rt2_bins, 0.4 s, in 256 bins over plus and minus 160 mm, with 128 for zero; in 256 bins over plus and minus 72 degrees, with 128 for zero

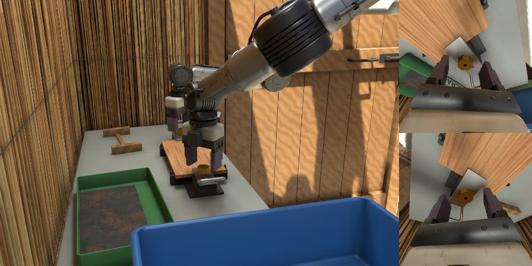R 447 -350 901, 1 0 -100, 75 66 1, 69. L 449 -13 901, 0 0 -100, -68 73 0, 63. Base. Camera 657 845 1265, -21 -93 -31, -97 23 -2

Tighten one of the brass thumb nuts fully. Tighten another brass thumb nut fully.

0 106 124 169 128 99 127 64 105 134 169 128 99 127 65 128 128 128
